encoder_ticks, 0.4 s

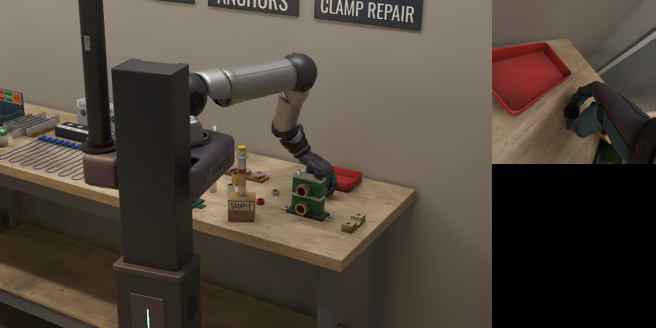R joints 34 90 43 66 75 -67 -51, 621 -199 19, 0 0 -100, 11 -99 0, 26, tips 15 28 123, 24 69 125, 6 68 124, -10 41 63, -21 39 57. Torso joints 844. Base. Camera -1503 -717 969, 88 31 -37, 34 -94 0
2429,3069,2541,2803,2897,1291,1471,26,15,28,123,24,69,125,6,68,124,-10,41,63,-21,39,57,844,0,0,2048

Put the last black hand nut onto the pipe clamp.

2470,2981,2560,2906,2889,1302,1425,11,17,48,117,22,58,123,6,59,122,-10,41,59,-21,39,54,844,0,0,2048
